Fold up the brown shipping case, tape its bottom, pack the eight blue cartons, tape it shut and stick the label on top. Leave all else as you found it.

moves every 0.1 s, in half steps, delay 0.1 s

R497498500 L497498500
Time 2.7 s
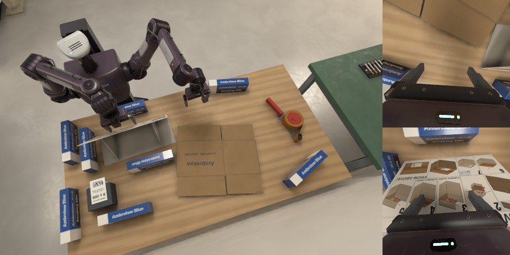C567 R411714342500600500594500534110e334657387 L502731384500600500406500466110e456665445

L497496500
R496494502e504496498 L497492503e503494497
R497486503e504488498 L497486503e503488497
R497478503e504482498 L496478502e503480497
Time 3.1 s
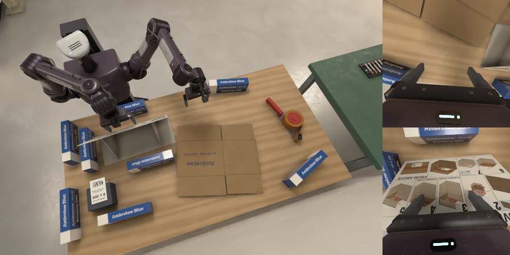C567 R411713342500600500594500534110e334657387 L502730384500600500406500466110e456664445

R496472502e505476497 L497472500e504474495
R497466500e505470497 L497466500e504468495
R497462500e505464497 L499460502e503464497
R497456500e504462498 L499454502e501458496
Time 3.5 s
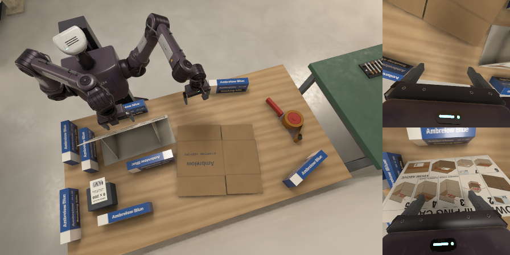C567 R411706342500600500594500534110e334651387 L502723384500600500406500466110e456658445

R497450503e506460499 L497450500e498456493
R496448502e506462499 L496448502e498456490
R496452502e506462499 L496452502e498458493
R497458500e505462497 L497458500e501460496
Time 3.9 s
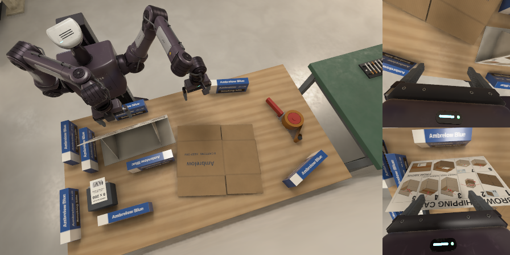C567 R411695342500600500594500534110e334642387 L502712384500600500406500466110e455649445

R499458502e505462497 L499456502e502460494
R499458502e504462498 L499456502e502460494
R496460502e504462498 L496460502e503460497
R496460502e505462497 L496460502e503460497
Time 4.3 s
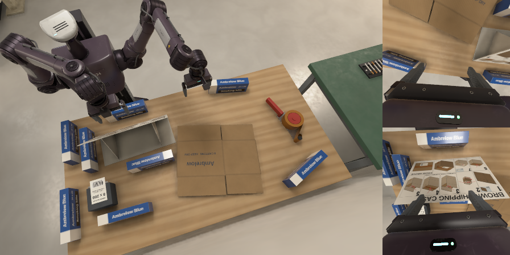C567 R411686342500600500594500534110e334633388 L502703384500600500406500466110e455639444

R497456503e505462497 L496456502e501460496
R497458500e505462497 L499458502e502460494
R497458500e505462497 L499456502e502460494
R496460502e505462497 L497458500e502460494
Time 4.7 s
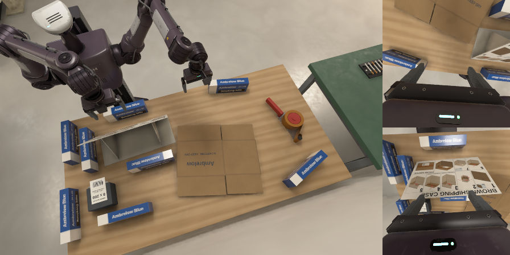C567 R411677342500600500594500534110e334623388 L502694384500600500406500466110e455630444

R496456502e507462498 L496456502e501460496
R496456502e505462497 L496456502e501460496
R496460502e505462497 L496458502e504460495
R496458502e505462497 L496456502e502460494
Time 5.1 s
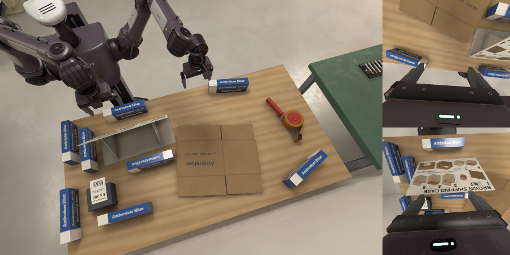C567 R411668342500600500594500534110e334614388 L502685384500600500406500466110e455621444

R499456502e505462497 L497456500e502460494
R497458500e505462497 L497458500e502460494
R496458502e505462497 L497458503e501460496
R497458503e505462497 L497458503e501460496
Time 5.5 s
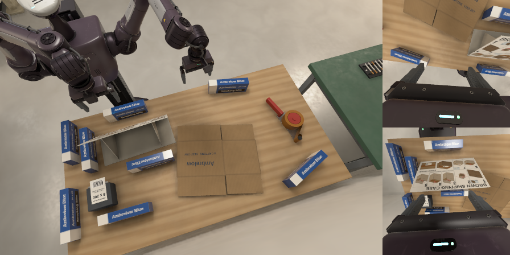C567 R411659342500600500594500534110e334605388 L502676384500600500406500466110e455612444

R497458503e505462497 L496458502e502460494
R496458502e505462497 L496456502e502460494
R496458502e505462497 L497458500e502460494
R496458502e505462497 L497458500e502460494
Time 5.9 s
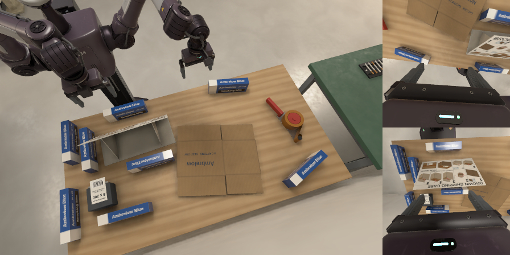C567 R411650342500600500594500534110e334596388 L502667384500600500406500466110e455603445

R496460502e505462497 L496460502e504462495
R496458502e505462497 L496458502e502460494
R496458502e507462498 L497456503e502460494
R497458500e507462498 L497456503e502460494
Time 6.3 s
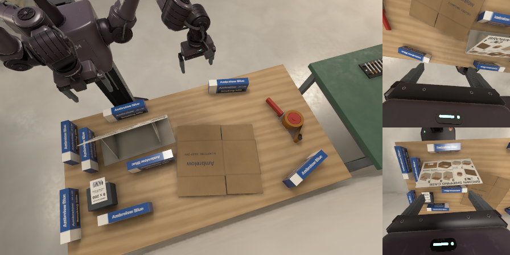C567 R411641342500600500594500534110e334587388 L502658384500600500406500466110e455594445

R497458500e507462498 L496456502e501460493
R496458502e505462497 L496458502e502460494
R496458502e505462497 L497458500e502460494
R496456502e507462498 L497456500e502460494
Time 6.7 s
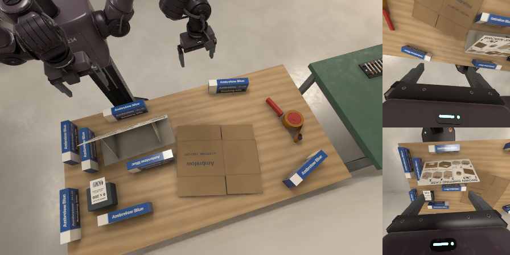C567 R411632342500600500594500534110e334578388 L502649384500600500406500466110e455585445

R496458502e507462498 L496456502e502460494
R497460503e505462497 L496458502e502460494
R496458502e505462497 L496458502e502460494
R496460502e507462495 L496460502e504460495
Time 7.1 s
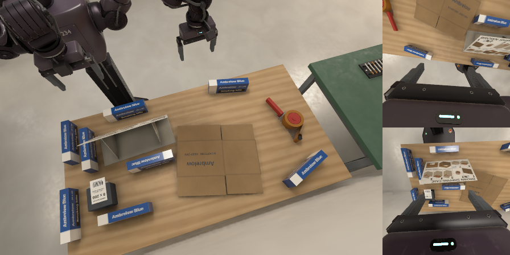C567 R411623342500600500594500534110e334569388 L502640384500600500406500466110e455576445

R496464502e507462495 L496464502e507462498
R496472502e505464494 L496470502e508468499
R496478502e507476495 L496476502e505476497
R496484502e505488497 L496484502e502486494
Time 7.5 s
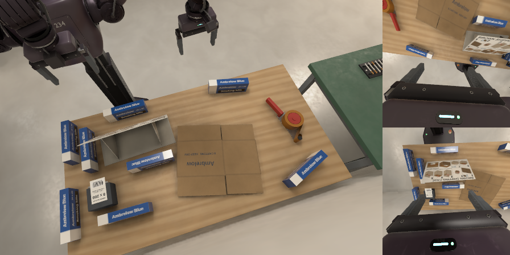C567 R411616342500600500594500534110e333560387 L502633384500600500406500466110e456567445

R496490502e507496498 L496490502e501492493
hold
hold
hold
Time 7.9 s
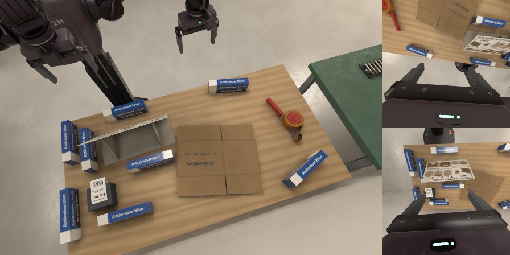C567 R411614342500600500594500534110e334558387 L502631384500600500406500466110e456565445

B500501500
B501504500
B503509501
B506515502
B507521503
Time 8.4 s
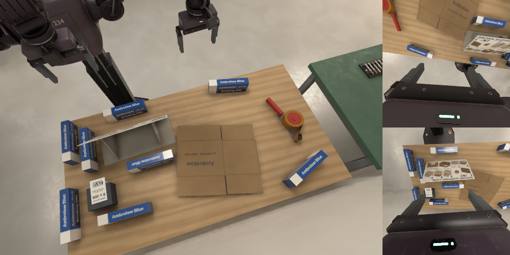C567 R412614342500600500594500534110e336558387 L503631385500600500406500466110e458565446

B509526503
L503500503 B510530503
B512534504
B513538505
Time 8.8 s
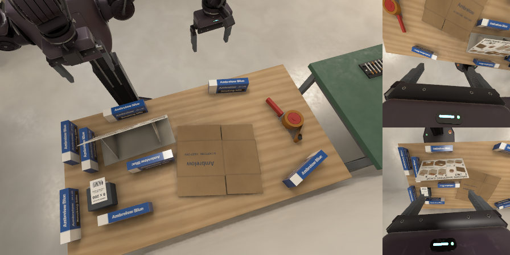C567 R425614343500600500594500535110e348558387 L516631386500600500406500465110e469565446

B514542505
B515545505
B516548505
B517550506
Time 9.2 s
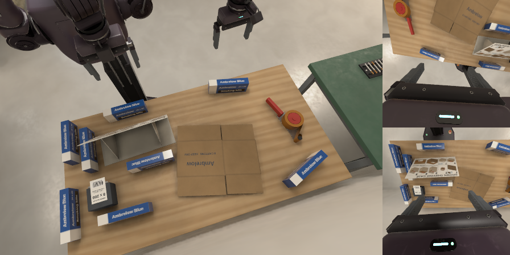C567 R445614344500600500593500536110e368558387 L535631389500600500407500464110e488565449

B517553506
B518554506
B518555506
B518554506
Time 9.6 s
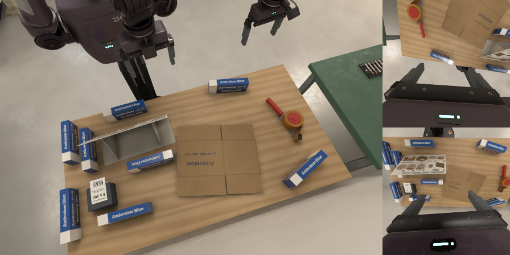C567 R472614347500600500592500538110e393558388 L561631393500600500408500462110e513565452

B518554506
B518554506
B518553506
B517551506
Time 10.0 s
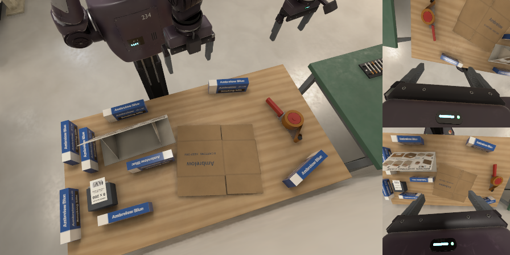C567 R499614350500600500592500540110e419558390 L587631398500600500408500460110e537565456

B517549506
B516547506
B514543505
B513540504
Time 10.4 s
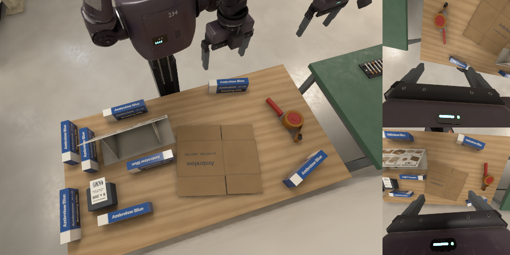C567 R524614353500600500591500541110e443557392 L611631402500600500409500459110e560565460

B512536504
B511531504
B509526503
B507522502
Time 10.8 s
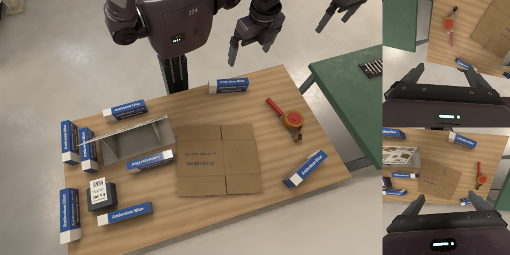C567 R542614356500600500590500543110e460557393 L628631406500600500410500457110e577565463

B505517502
B504512502
B502506501
hold
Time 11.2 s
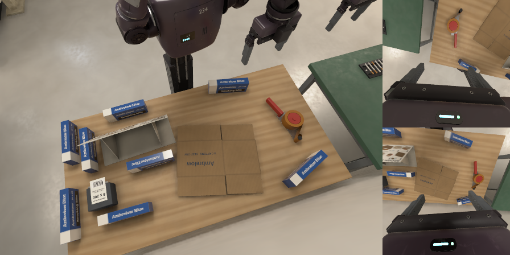C567 R551614357500600500590500543110e468557394 L637631408500600500410500457110e585565465

hold
hold
hold
R502504501500504500500
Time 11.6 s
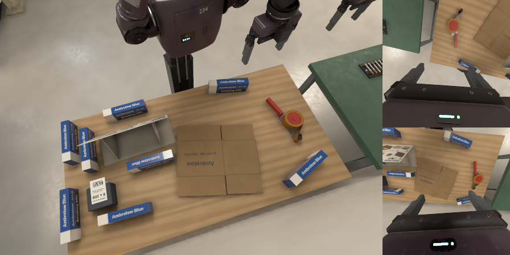C567 R550614357500600500590500543110e469557394 L636631408500600500410500457110e585565465

R503508500501510498500
R501510496503514497500
R498510490503518497500
R496514489504524495500
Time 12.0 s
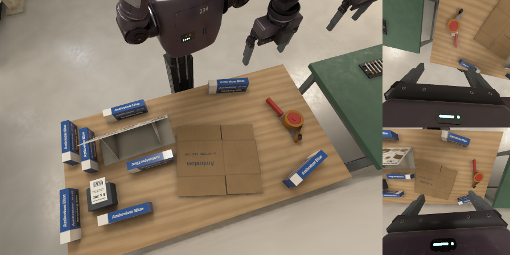C567 R551616356501600501593499537110e469558393 L637631408500600500410500457110e585565464

R499518489504528495500
R501522486505532497500
R504526483507538495500e499508469
R504530483508544493500
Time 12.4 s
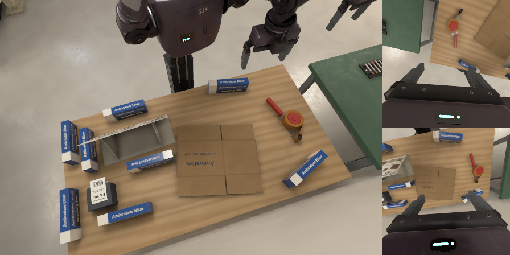C567 R552620353504600504598495517110e469559388 L637631408500600500410500457110e585565464

R501532480508548493500
R499536479509552495500
R499540476511556496500e498518458
R499544476513560497500e497520456
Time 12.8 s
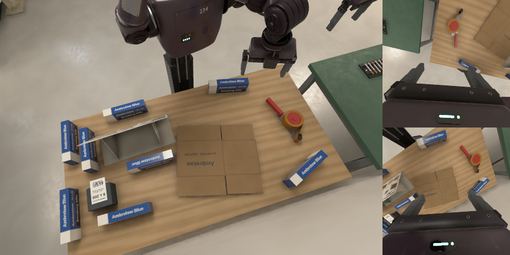C567 R553627349510599508598492480110e467561379 L637631408500600500410500457110e585565465

R499546476513564497500e496524453
R497550475514568498500e495526449
R493554474516572500500e493530448
R490556474517574501500e493532448
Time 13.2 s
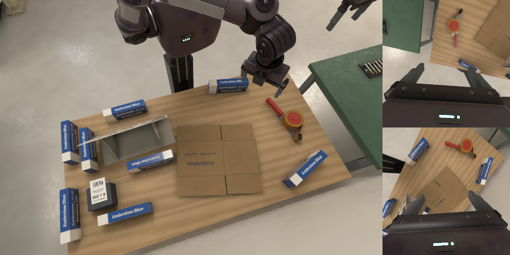C567 R554638343516598511576495436110e465566369 L637631408500600500410500457110e585565465

R487558474516576503500e492536450
R486562473517578504500e490540448
R483564473519580505500e490544448
R479566475521582506500e486544450
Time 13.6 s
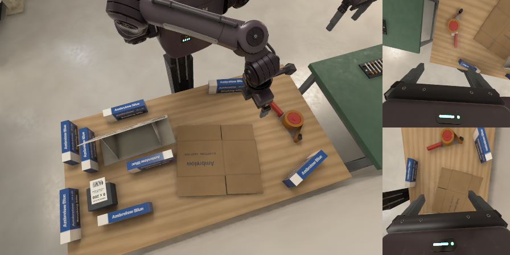C567 R552651337521597513528507404110e461573357 L637631408500600500410500457110e585565465

R475568477519584508500e484546453
R472570477518586509500e484550456
R468572479518586509500e483554458
R464572481520584511500e480554461
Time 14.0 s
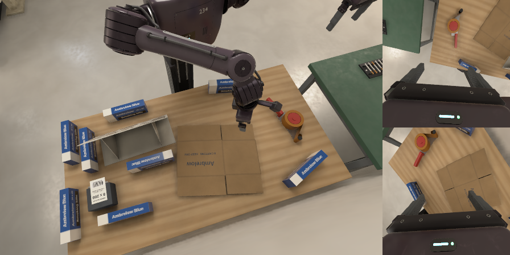C567 R547667331524596513465521409110e457583347 L637631408500600500410500457110e585565465

R463572483520584511500e480554464
R459572485517584511500
R454572486516584513500
R452570490516582513500
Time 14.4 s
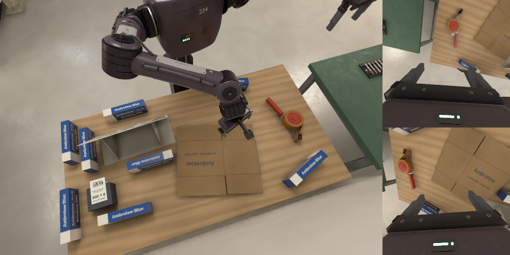C567 R540683327524596511416526453110e451595339 L637631408500600500410500457110e585565465

R449568493516580513500
R448566494513578513500
R445564495510576513500
R446560497510572513500
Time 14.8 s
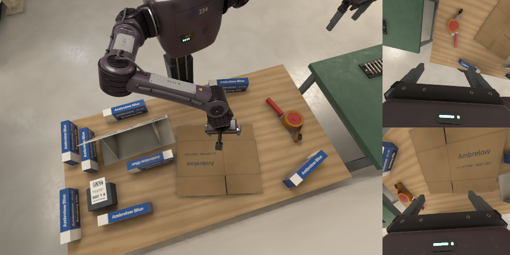C567 R529699324520598509403519513110e445606334 L637631408500600500410500457110e585565465

R446556500508568512500e475550490
R445554502506566512500e478550492
R445550502506564512500e474544494
R446546503504560511500e481540498
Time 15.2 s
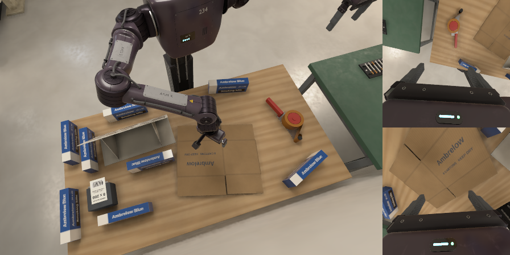C567 R518712324515599505422508562110e439616332 L637631408500600500410500457110e585565465

R448542504502554510500e477536500
R451538507502550510500e482534501
R455534505501546508500e483530499
R458530505499542507500e483526502
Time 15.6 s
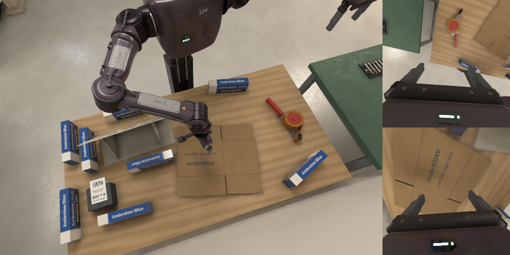C567 R507721325508600503455501589110e433624332 L637631408500600500410500457110e585565464

R462526506499536507500e492522501
R465522505499532507500e490520502
R469518506499526507500e490520502
R475514506499522504500e493516502
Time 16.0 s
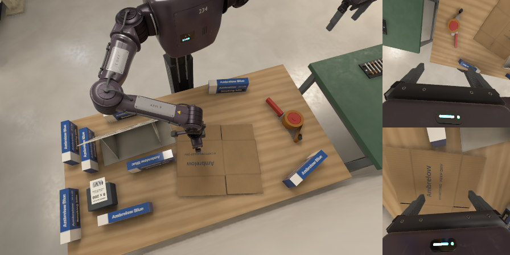C567 R499728325503600501483500598110e429629332 L637631408500600500410500457110e586565465

R479510504497518503500
R485508503499512502500
R490504502500506503500
R494500501
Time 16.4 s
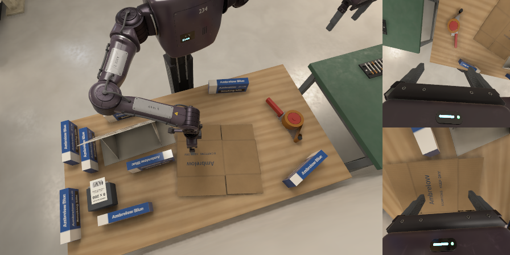C567 R495730326500600500496500600110e427632333 L637631408500600500410500457110e586565465

hold
hold
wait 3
R497498503
hold
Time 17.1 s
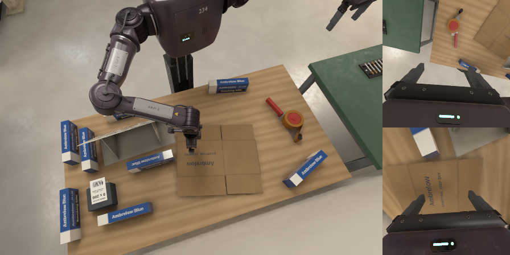C567 R494730326499600500497500600110e427632333 L637631408500600500410500457110e586565465

R496498502
hold
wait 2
L499500507
L503504515497498500500
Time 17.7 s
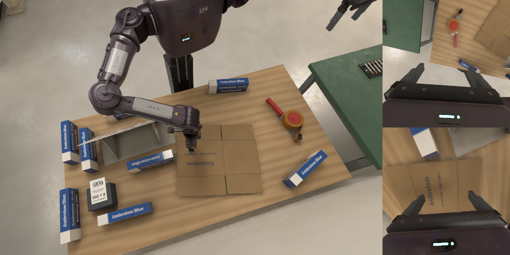C567 R494730326499600500497500600110e427632333 L637631408500600500410500457110e586565465

L508508525496498502500
L515514535496498502500
L519522543495498503500
L518532551492498507500
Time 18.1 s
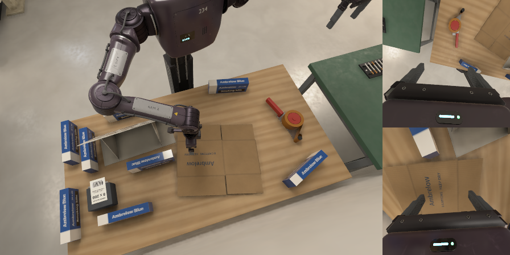C567 R494730326499600500497500600110e427632333 L640634414498600497411497455110e587567469

L520544555492498507500
L516556557491500508500
L509568553490502510500e530556549
L501582547490504512500e534566548
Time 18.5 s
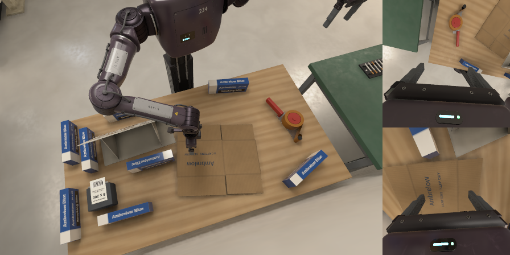C567 R494730326499600500497500600110e427632333 L644645426492599490411488456110e591574480

L492594535489508514500e535572543
L481604521487514516500e534578538
L468612502487518516500e537588527
L454616481487524516500e540596517
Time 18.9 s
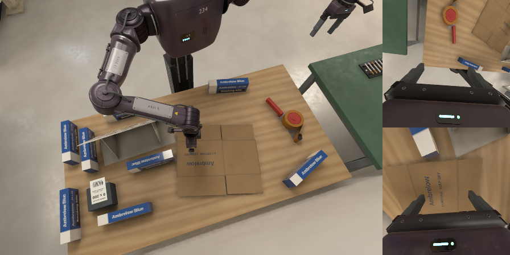C567 R494730326499600500497500600110e427632333 L642667432479596482410474465110e598590491

L439616461486530514500e542600503
L427610441486536514500e540598489
L415600424486540512500e540596473
L404588412485546509500e541592456
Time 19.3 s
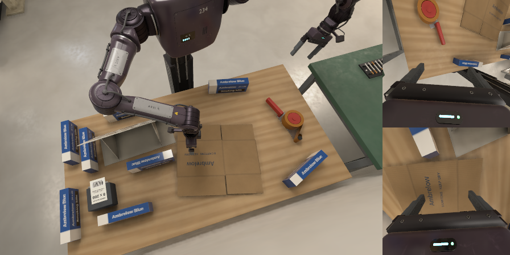C567 R494730326499600500497500600110e427632333 L629693422464591479408461491110e606611493

L397572404483550505500e536582439
L394558402484554500500e533574427
L390544404485558496500e528560415
L393530406483558492500e523540408
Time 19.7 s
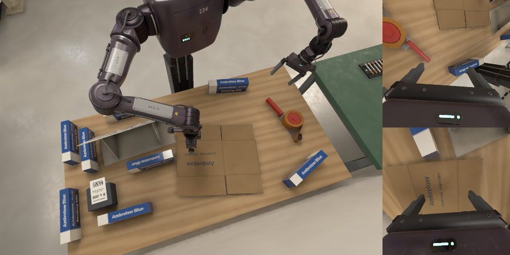C567 R494730326499600500497500600110e427632333 L607708400454588486414460531110e614629481

L398520416484560487500e517526403
L407512428485560483500e511516401
L416504438487558482500e506500397
L429500448488554480500e501486400
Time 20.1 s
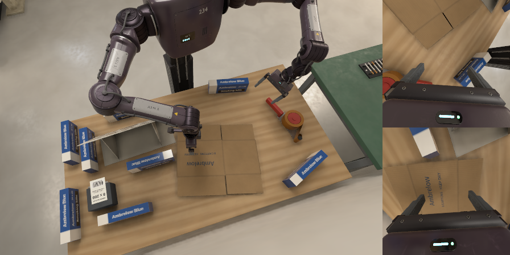C567 R494730326499600500497500600110e427632333 L585713382459591496435473571110e618635460

L441498455488552477500e495478411
L453496462489548476500e490474417
L464494471490544474500e487466423
L475494477492540475500e484464433
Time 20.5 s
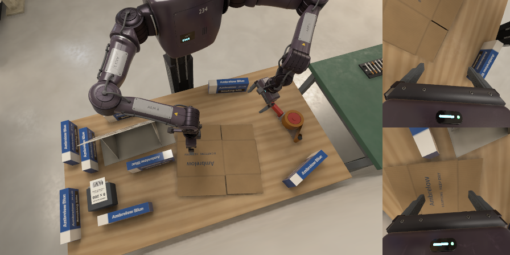C567 R494730326499600500497500600110e427632333 L574712372475597502464489593110e617631441

L484494482493536477500e481464441
L491492485495530481500e484466453
L496492489495524483500e481472459
L499492492497520485500e487478469
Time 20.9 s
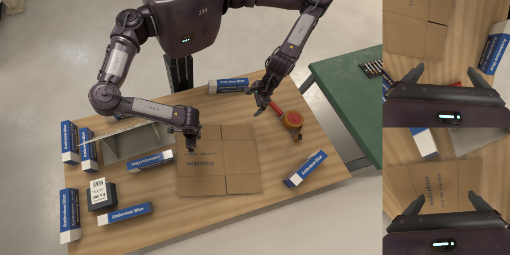C567 R494731326500600500497500600110e427632333 L571711368492600501488498599110e613623429

L499494494497514487500e489480476
L500498497498508493500
L498496499500504497500
hold
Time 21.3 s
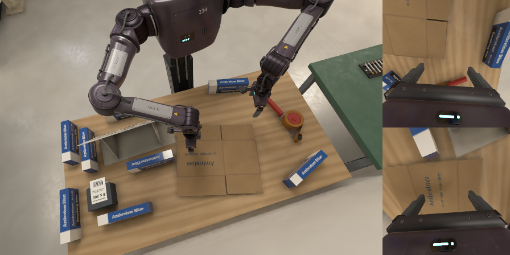C567 R494730326499600500497500600110e427632333 L571711367500600500497500600110e611619424

hold
L500500503
hold
R500512503 L498508490e491496482
R500536503500502497500 L493524471e479490460
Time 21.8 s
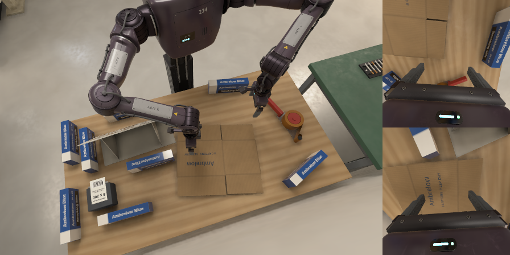C567 R494730326499600500497500600110e427632333 L571711367500600501498499600110e611618424

R500552500 L490544446498500499500e468504441
R499552502 L486560425e458526428
R500534500 L484572415e450542421
R499514502 L483574409e439556420
